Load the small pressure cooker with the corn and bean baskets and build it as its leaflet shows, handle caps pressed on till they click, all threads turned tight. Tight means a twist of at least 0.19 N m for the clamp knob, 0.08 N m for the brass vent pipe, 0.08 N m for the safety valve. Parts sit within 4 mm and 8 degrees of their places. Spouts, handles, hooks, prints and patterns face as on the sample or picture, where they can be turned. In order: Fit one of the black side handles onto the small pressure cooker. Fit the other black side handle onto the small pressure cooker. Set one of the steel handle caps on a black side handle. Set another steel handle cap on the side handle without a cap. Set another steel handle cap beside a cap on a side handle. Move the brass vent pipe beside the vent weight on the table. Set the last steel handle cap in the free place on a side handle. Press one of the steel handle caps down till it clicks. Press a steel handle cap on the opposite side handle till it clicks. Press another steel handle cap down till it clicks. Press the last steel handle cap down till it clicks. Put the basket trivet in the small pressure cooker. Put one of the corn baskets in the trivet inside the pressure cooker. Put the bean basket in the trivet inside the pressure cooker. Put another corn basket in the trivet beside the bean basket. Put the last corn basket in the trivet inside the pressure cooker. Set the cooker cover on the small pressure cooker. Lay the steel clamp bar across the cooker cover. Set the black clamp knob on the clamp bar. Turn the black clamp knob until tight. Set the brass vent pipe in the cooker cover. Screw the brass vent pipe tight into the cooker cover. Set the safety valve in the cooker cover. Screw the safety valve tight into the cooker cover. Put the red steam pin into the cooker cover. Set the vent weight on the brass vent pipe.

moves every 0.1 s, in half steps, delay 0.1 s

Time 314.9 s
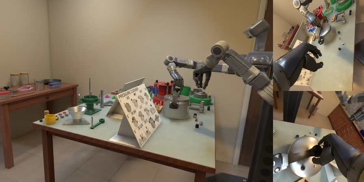C512 R583568604500600500550500413036t515512624i515582626m506543574r490540566l478539559e638526646 L595544510500600500531500405021t515471624i524435625m506435626r490460566l478461560e651537448

R503498500500502500500i500495500
Rt500504500i500495500
R503498503500502500500t500499500i500494500
Ri500494500
R503500500500504500500t500503499i500496499
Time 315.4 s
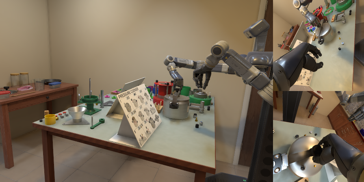C512 R583568604500600500549500413029t515516625i515576626m506543574r490540566l478539559e638526646 L595545510500600500532500405021t515471624i524435625m506435626r490460566l478461560e651537448

R503500500500522500500t501513498i502487497m500500498r500500498l501500499
R503500503500546500500t502522496i503480495m500500497r500500497l501500497e526506556
R503500506500574500500t502524495i503478494m500500497
R504498504500596500500t502524495i502477494m500500497r500500497e557506592
R503498503499604501500t503523496m500500497r500500497l500500498
